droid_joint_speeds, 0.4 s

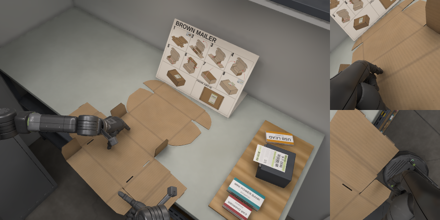R joints 44 57 -60 122 80 -68 145, 345 -104 910, 0 91 -40, 1 -40 -91, 71, tips 15 -12 123, 15 104 124, 6 43 74, -10 40 66, -22 39 60. L joints 54 34 -68 97 28 -74 62, 531 136 863, 0 0 -100, -100 -3 0, 71, tips 15 12 123, 15 -106 124, 6 -43 74, -10 -40 66, -21 -39 60. Torso joints 332. Base. Camera 184 -390 1832, 48 38 -79, 64 -77 1

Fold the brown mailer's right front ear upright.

[-0.02, -0.15, -0.14, -0.09, -0.17, 0.08, 0.06, 0.25, 0.000, 0.000, 0.000, 0.000, 0.000, 0.000, 0.000, 0.000, 0.000, 0.000, 0.000, 0.000, 0.000, 0.000, 0.000, 0.00, 0.00, 0.00, 0.01, 0.00, -0.01, 0.00, 0.41, 0.000, 0.000, 0.000, 0.000, 0.000, 0.000, 0.000, 0.000, 0.000, 0.000, 0.000, 0.000, 0.000, 0.000, 0.000, -0.002, 0.000, 0.000, 0.000]
